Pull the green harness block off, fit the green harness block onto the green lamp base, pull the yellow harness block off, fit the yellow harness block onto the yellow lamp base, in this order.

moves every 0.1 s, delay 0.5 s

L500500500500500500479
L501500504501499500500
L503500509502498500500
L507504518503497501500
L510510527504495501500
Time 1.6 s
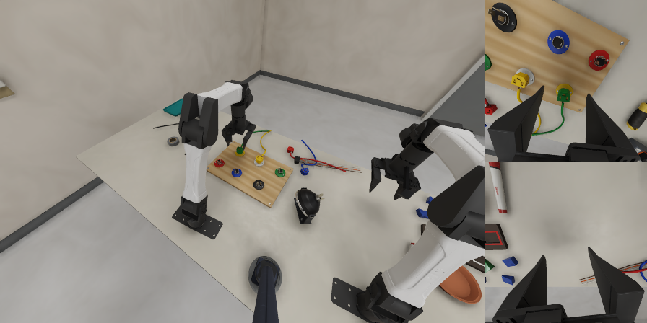C549 R624634324499600497410500543075 L490636387499600497410501543075

L509516528504495501500
L508520521503496501500
L504517514502497501500
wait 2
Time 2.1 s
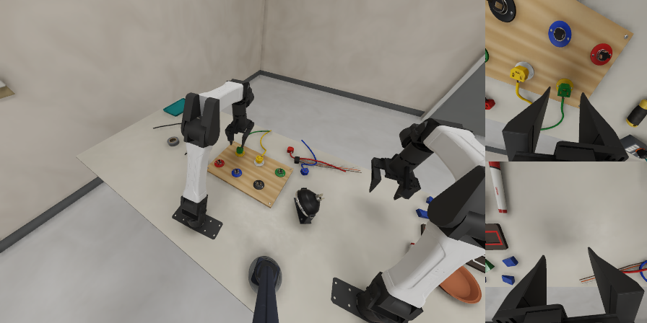C549 R624634324499600498410500543075 L492637392499600501408499540054

hold
L501502502
L501504503501499500500
L500511504
L500519503
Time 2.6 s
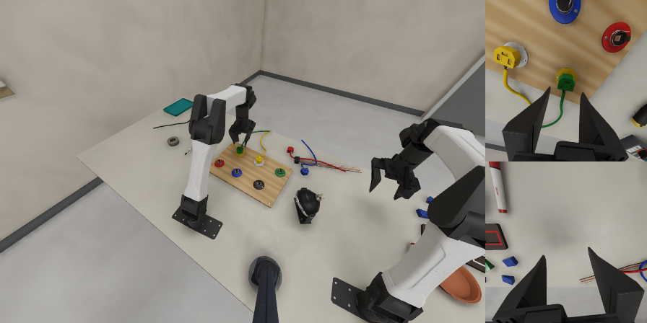C549 R624634324499600498410500543075 L494643399498600504407497535054

L499526501500500501500
L498527500
L498523500
L499517500500500501460
L498510501500499501460
L499506500499499501460
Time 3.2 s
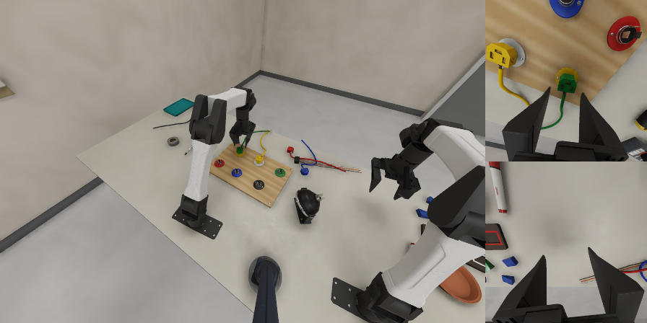C549 R624634324499600498410500543075 L495648400498600505406497535054

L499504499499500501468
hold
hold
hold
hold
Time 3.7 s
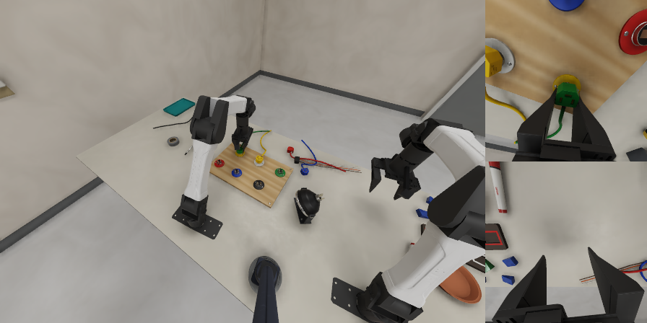C549 R624634324499600498410500543075 L495656400498600506406496534031

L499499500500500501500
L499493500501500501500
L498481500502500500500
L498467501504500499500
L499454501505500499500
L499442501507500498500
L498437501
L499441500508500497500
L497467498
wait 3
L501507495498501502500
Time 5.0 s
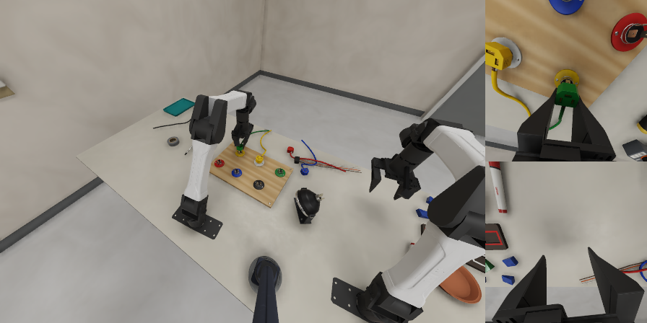C549 R624634324499600498410500543075 L495646401499600508406496535032

L506507493499503501500
L514505489501505499500
L523501485504508497500
L533498479507511495500
L540499475510514494500
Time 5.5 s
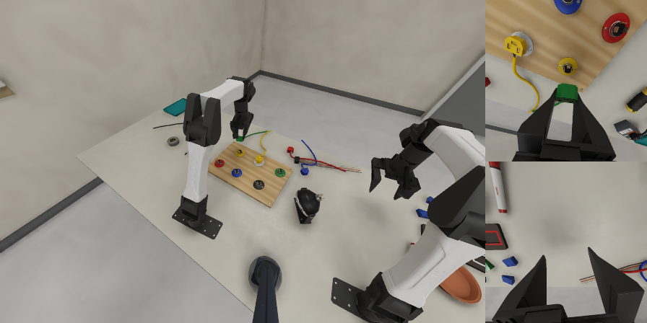C549 R624634324499600498410500543075 L495635401502599515406497534032

L546501471510515493500
L549504468510516493500
L550505468510517493500
L549505468510517493500
L547505470510515493500
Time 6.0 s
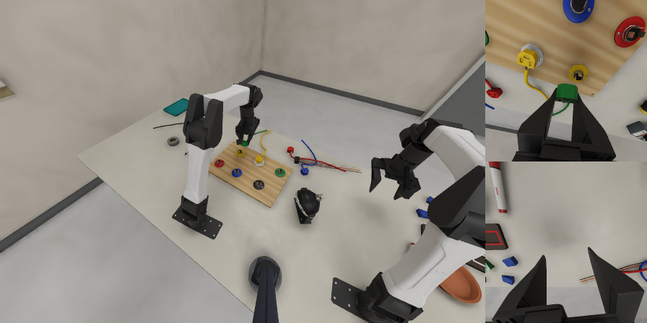C549 R624634324499600498410500543075 L504638395506598518410498544032

L543505473509514493500
L536506477508512494500
L528507482506510495500
L518506488504506497500
L511504493503504498500
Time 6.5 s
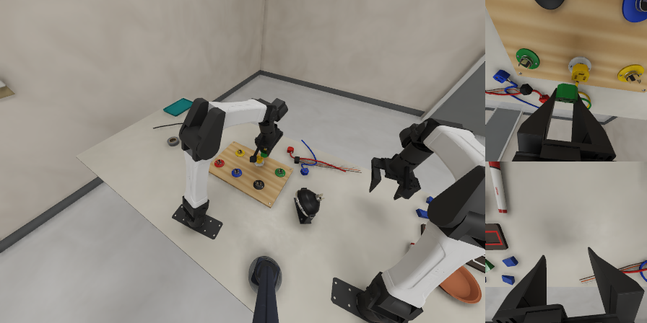C549 R624634324499600498410500543075 L528641380524592530425498567032

L506503498
L503503499
L502502499
hold
L501502500
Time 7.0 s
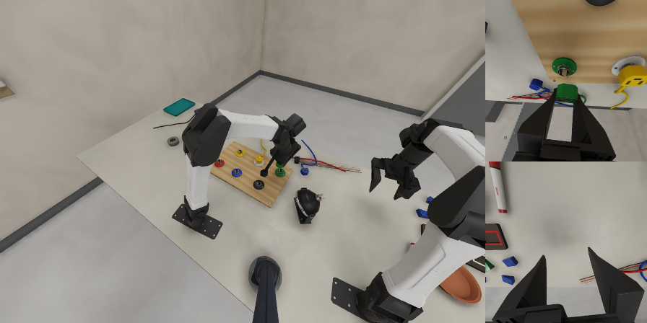C549 R624634324499600498410500543075 L543644370537586534438496579032

hold
hold
hold
hold
hold
L502502499502502498500
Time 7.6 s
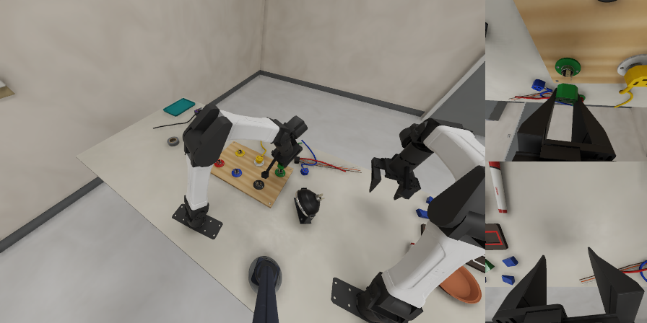C549 R624634324499600498410500543075 L545645369539585535439495579032

L502502498504503495500
L502502497505504494500
L503501498504504493500
L504500499503503494500
L503500498
hold
L502498499
hold
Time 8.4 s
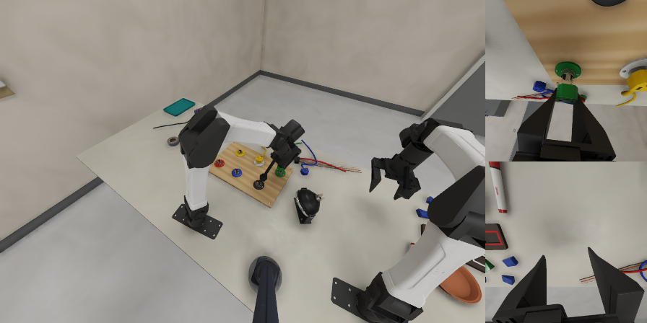C549 R624634324499600498410500543075 L545647368544582537442495581032

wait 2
L501500500
L501503500500500499500
L502505499
L502506501
L502508500
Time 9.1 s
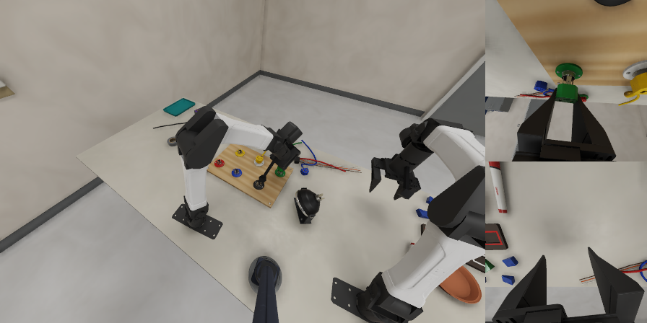C549 R624634324499600498410500543075 L545648368547580538443495582032

L500511498
L492520493497501505500
L484527489494501509500
L476536483490500514500
L469544479488500517500
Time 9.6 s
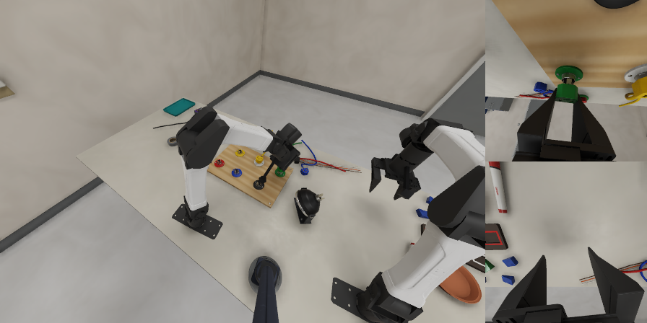C549 R624634324499600498410500543075 L545649369547579538442495581032

L467545478488500518500
hold
hold
L452553469484501524500
L437564460480501530500
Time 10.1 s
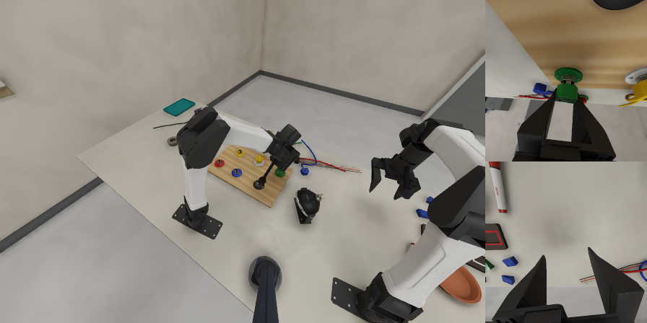C549 R624634324499600498410500543075 L545651368547580538442495582032

L425572450476501536500
L411580442472501542500
L397587435469500548500
L387590427466500553500
L378590424464500556500
L372590421463500558500
L372590419
L372589419463500558500
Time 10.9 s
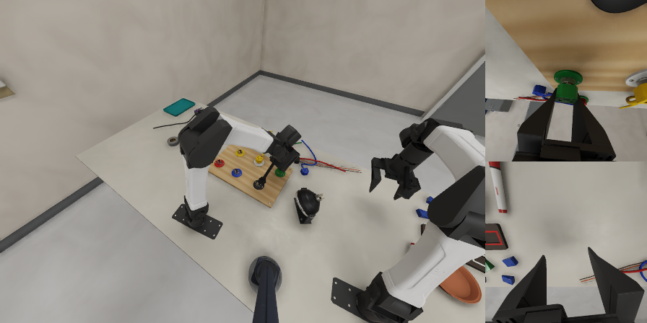C549 R624634324499600498410500543075 L544654367545582536443495582032

hold
L500500499500500500500
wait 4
L499501497499501500500
L504490500502501497500
L511479503504501493500
L515470507506501490500
L516469507506501489500
L516469507
L516469507506501490500
hold
L514470506505501491523
L505475500502501497500
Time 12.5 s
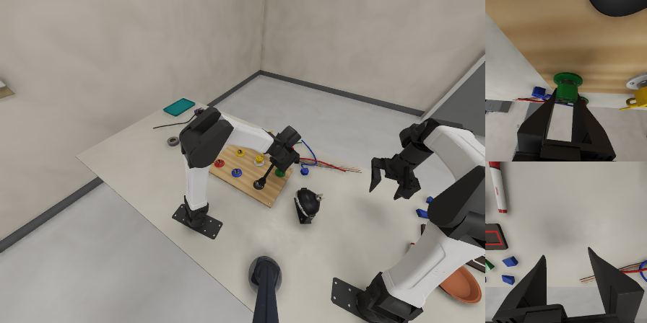C549 R624634324499600498410500543075 L545652369547580538442495582032

L494483493498501503500
L490489492497501504500
hold
hold
hold
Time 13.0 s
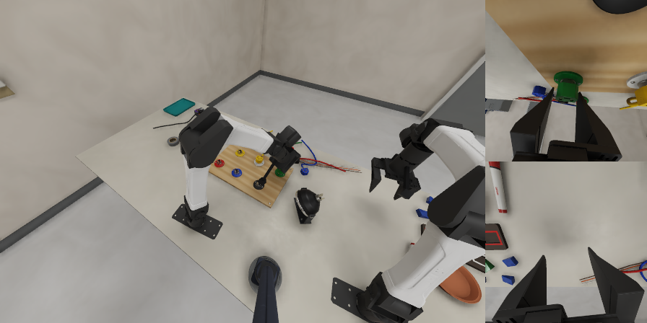C549 R624634324499600498410500543075 L546651369548579538442495582053

L503485500
L503484500
L502482500
L501483500
L499484500499500501500
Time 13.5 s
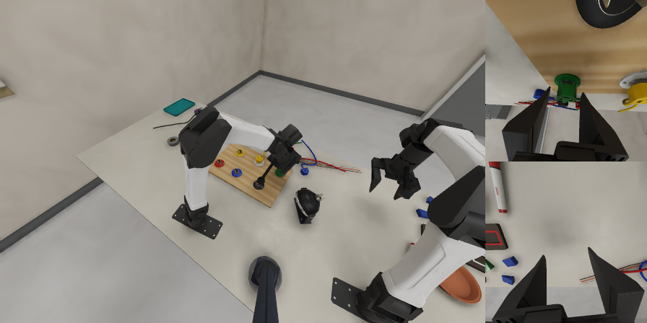C549 R624634324499600498410500543075 L543651367543584535443495582055

L498485500498499502500
L494488503497497503500
L490493506495496505500
L484498510491494507500
L480501513489492510500
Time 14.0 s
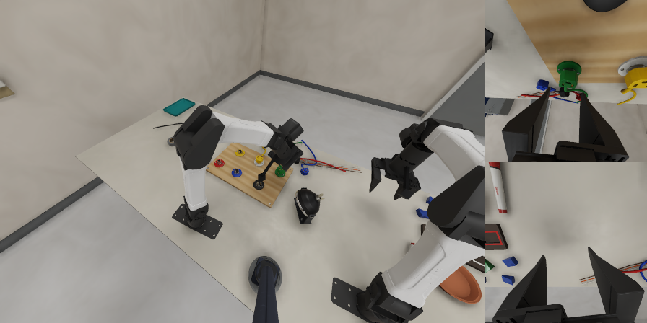C549 R624634324499600498410500543075 L543644367544582536443495582055

L476502515488490512500
L475502515487490512500
L474502514487490512500
L474503515487490512500
L476505514487490512500
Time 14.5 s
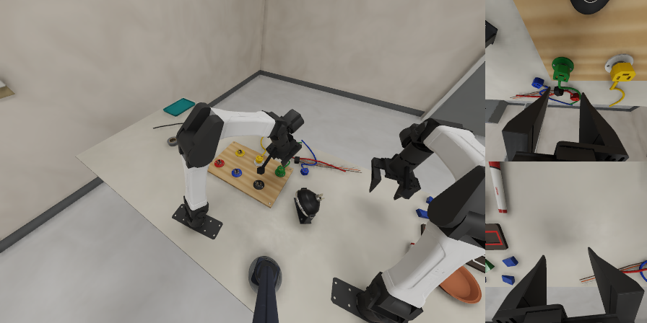C549 R624634324499600498410500543075 L538640370535589530438498579055

L477506513487491512500
L480506511489492510500
L484505509492493508500
L489504506495495505500
L493503504496497503500
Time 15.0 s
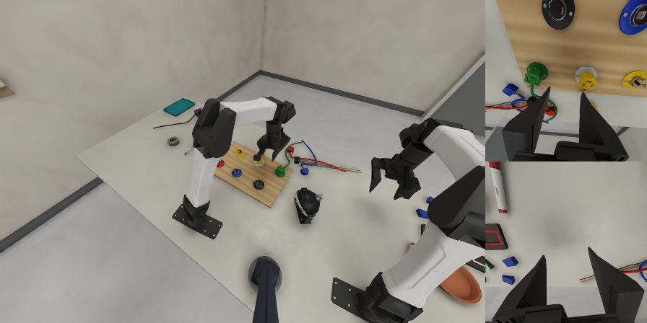C549 R624634324499600498410500543075 L526641377511598514426499568055

hold
L499501502
hold
L500501501
hold
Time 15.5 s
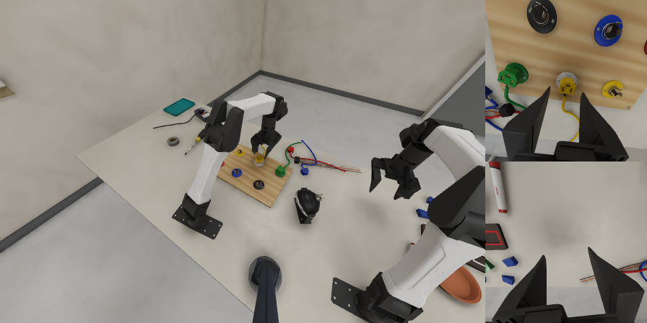C549 R624634324499600498410500543075 L518643381497600500420497560055

L501503503501499500500
L502505505
L502511507502499499500
L503517506
L502523504
L501524502501500500500
L499520501
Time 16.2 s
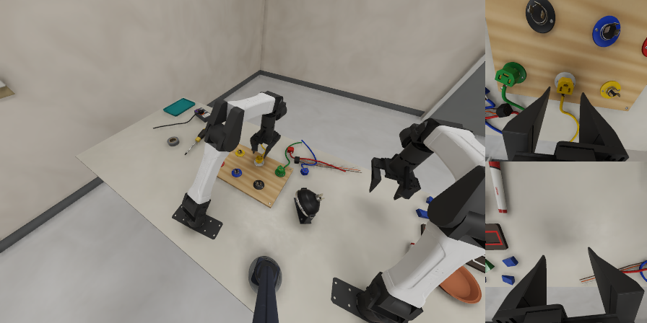C549 R624634324499600498410500543075 L518644382496600500419497559055

L498514501500499500460
L499507500500500500460
L499504500500500501460
hold
L498502500500499500460
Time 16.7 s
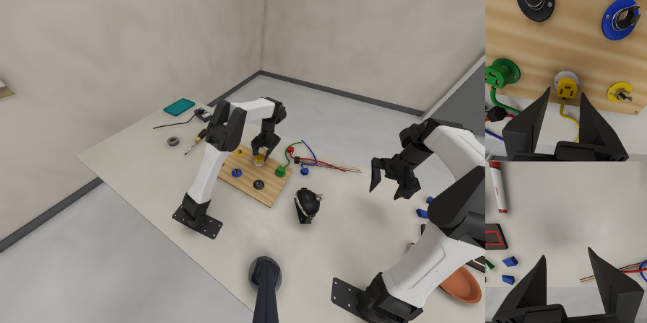C549 R624634324499600498410500543075 L519651384498600502419497559055

L498501501500500500490
L498502500500500501490
L498501500500500501490
L498501501
hold
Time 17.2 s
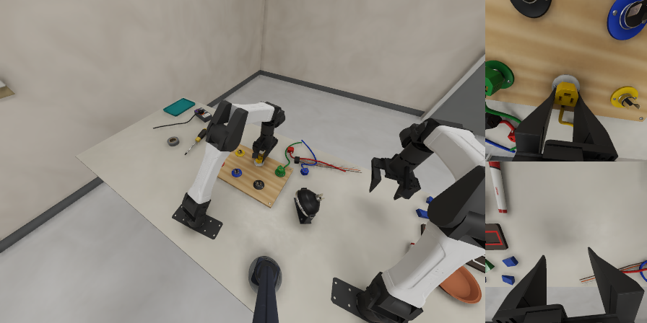C549 R624634324499600498410500543075 L519655384498600502419497558032

hold
L498496500
L497490500501500500500
L497478501
L497465500503500499500
L497452499503500498500
L496440499504500497500
L496436498505500496500
L496447498
L494475496
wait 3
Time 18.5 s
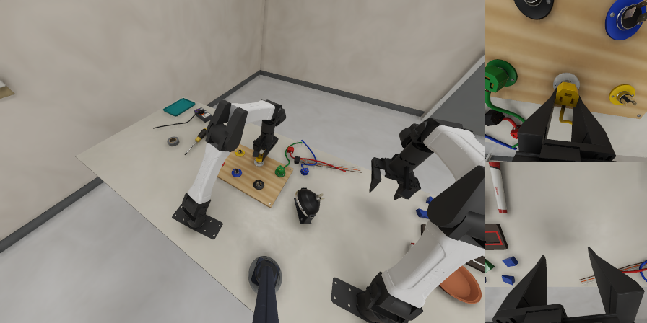C549 R624634324499600498410500543075 L519650384498600503419496558031

L492502503499499501500
L485504508499496501500
L474508516498492502500
L467511523498489501500
L463515527498487501500
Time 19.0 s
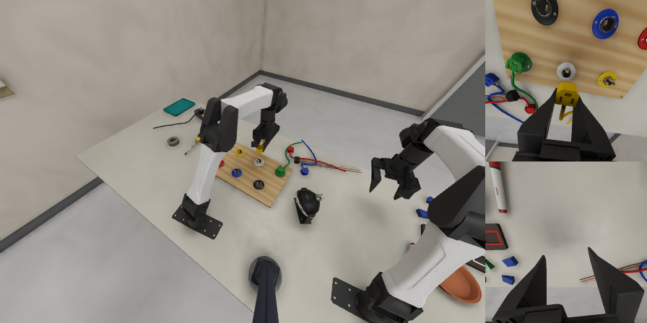C549 R624634324499600498410500543075 L518636384502600507419497558031

L462518527498487501500
L468520523497490501500
L475518517498492501500
L485513510498495500500
L493508504
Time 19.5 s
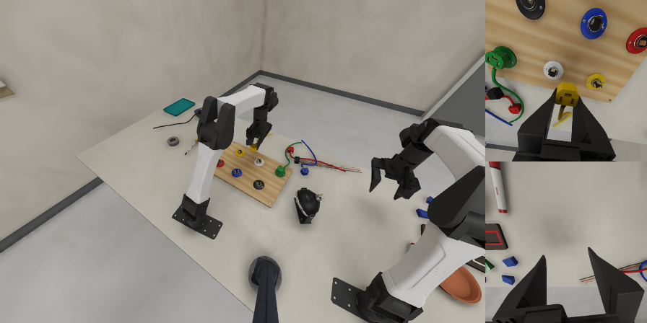C549 R624634324499600498410500543075 L510638389499600505413497550031

L498504502500499500500
hold
L499502500
hold
hold
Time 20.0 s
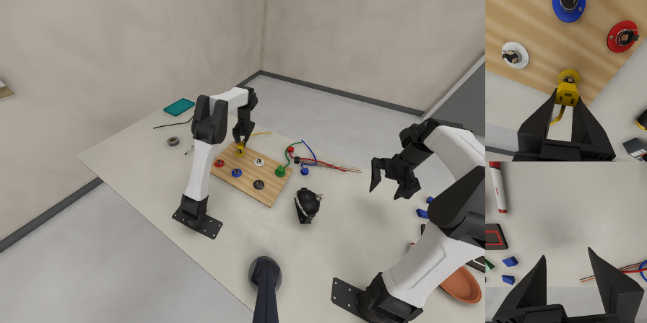C549 R624634324499600497410500543075 L496646399498600502406497535031

hold
hold
hold
L499502501
L498503502
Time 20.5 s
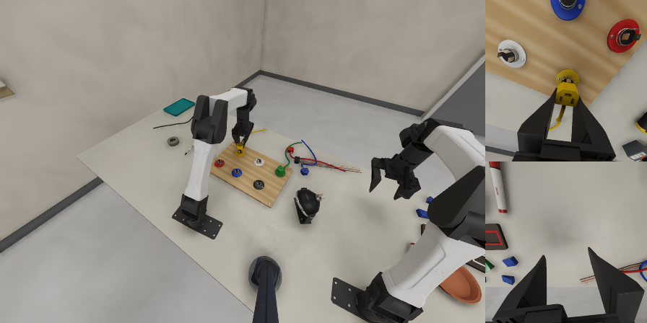C549 R624634324499600498410500543075 L495647400498600502406497535031

L499506501499501500500
L499509501
L499511501
L499511501
L499512500
L499513500
L498520500498499501500
L498529499497499502500
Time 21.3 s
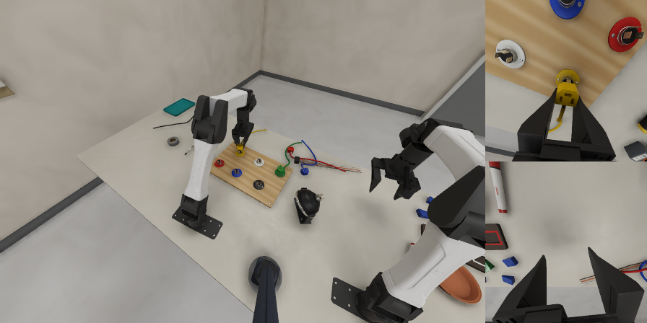C549 R624634324499600498410500543075 L495649400498600502406498535031

L499531499
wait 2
L497511499498500501500
L497494499499500501500
L497489499
L499490503
L500497505
L500504504
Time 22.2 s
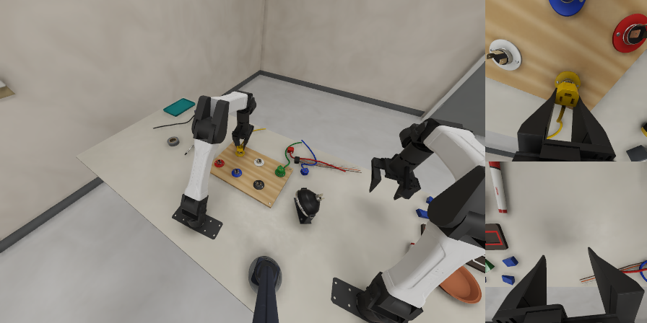C549 R624634324499600498410500543075 L495652400498600502406497535031

L500508502
L499509501
L498511500
L499513500
L497519500499499501500
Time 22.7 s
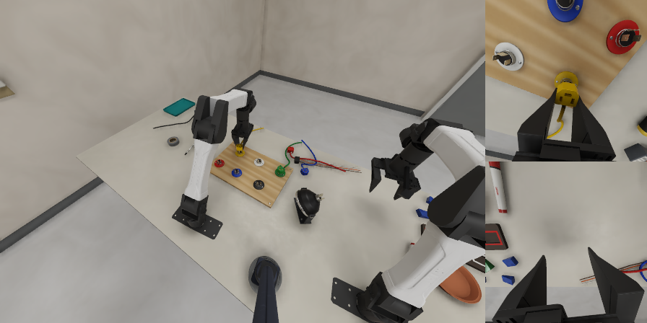C549 R624634324499600498410500543075 L494649399497600501406497535031

L498525500497500501500
L499526499497500501500
hold
hold
L497538498497499502500
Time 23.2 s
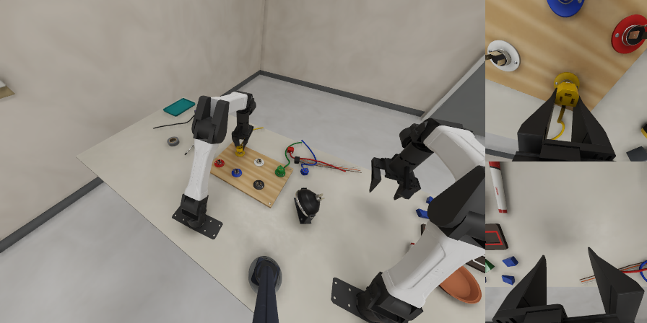C549 R624634324499600498410500543075 L495653400497600501406497535031

L498552497496499502500
L498558496
L497564496
L496568496
L497570495493500504500
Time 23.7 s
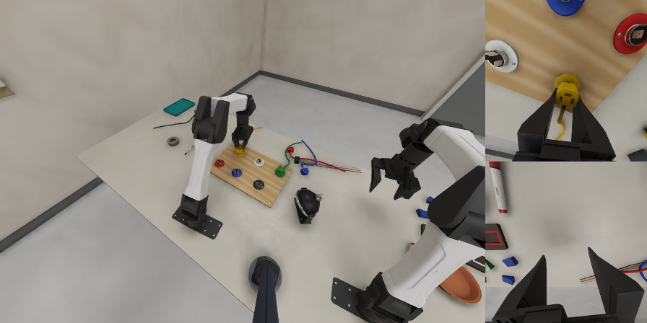C549 R624634324499600498410500543075 L495654400498600501406497535031

L497567495
hold
hold
L497544497494500503500
L497521498496500502500
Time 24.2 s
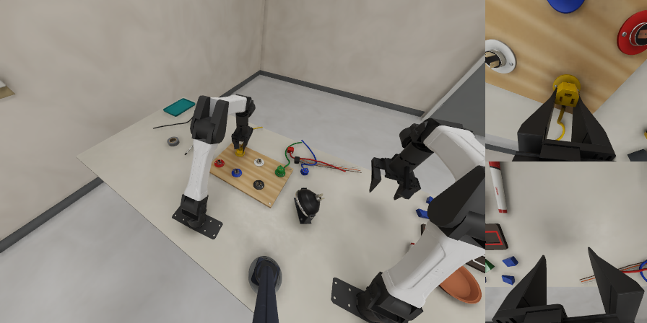C549 R624634324499600498410500543075 L495656400499600504406498535031

L497500498498500502500
L496482499499500501500
L496479501
hold
L497480501
hold
L497480501502500500523
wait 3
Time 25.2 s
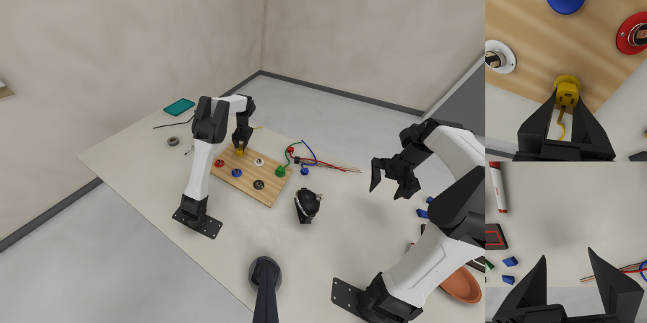C549 R624634324499600498410500543075 L495655400498600501406498535031

L498488501
L498482502
L498476502
L499469503
L498468504501500500500
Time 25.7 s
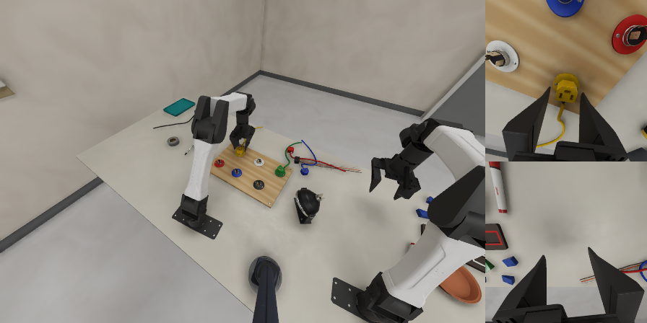C549 R624634324499600498410500543075 L494652400498600501406497535054

L499471503503500499500
L499479501504500499500
L498490500
L498495501
hold
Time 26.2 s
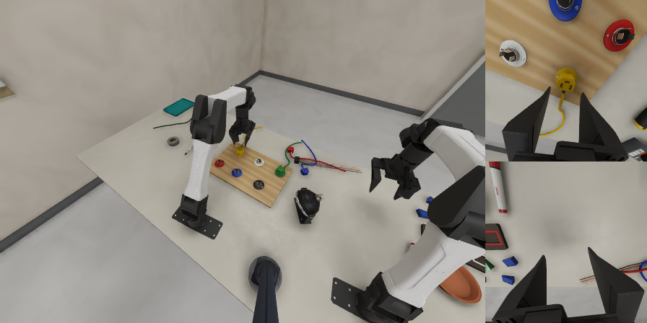C549 R624634324499600498410500543075 L494643400499600503406498535054

hold
hold
hold
hold
hold
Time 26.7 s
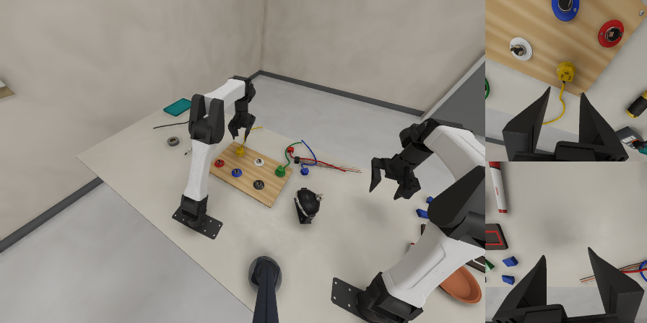C549 R624634324499600498410500543075 L494636400500600506406498535054

hold
hold
hold
hold
hold
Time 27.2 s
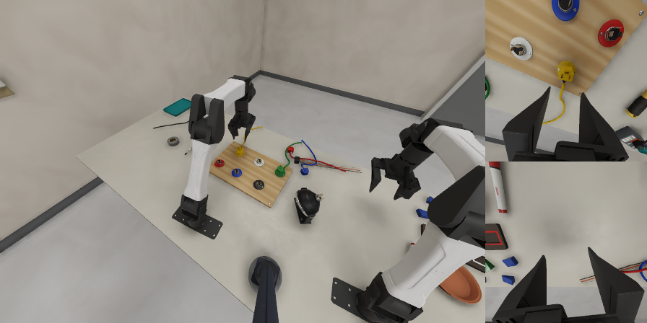C549 R624634324499600498410500543075 L494636400500600506406498535054

hold
hold
